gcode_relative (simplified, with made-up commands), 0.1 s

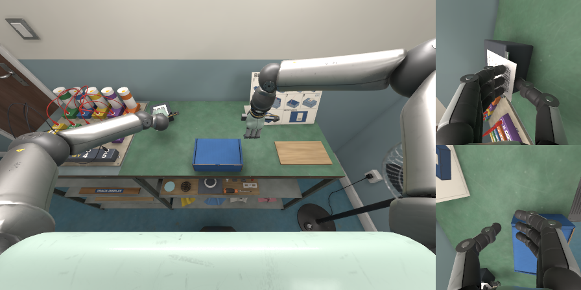R 589 -154 148, 20 0 -98, -98 1 -20, 25, tips 0 -22 145, 23 20 146, 0 20 146, -23 20 146. L 763 329 78, 76 31 -57, -52 -23 -82, 16, tips 0 20 145, 23 -14 147, 0 -14 147, -23 -14 147. Base. Head 0 54. Camera 129 1 680, 58 0 -82, 0 -100 0

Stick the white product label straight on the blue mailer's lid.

T1 G91 G1 X0.0 Y0.0 Z0.0 A0.0 B0.0 C0.0 S24.7
T2 G91 G1 X0.0 Y0.0 Z0.0 A0.0 B0.0 C0.0 S6.6
T2 M100 (thumb) 0.0 -1.2 -0.5
T2 M100 (index) 0.0 0.9 0.0
T2 M100 (middle) 0.0 2.2 0.0
T2 M100 (ring) 0.0 1.2 0.1
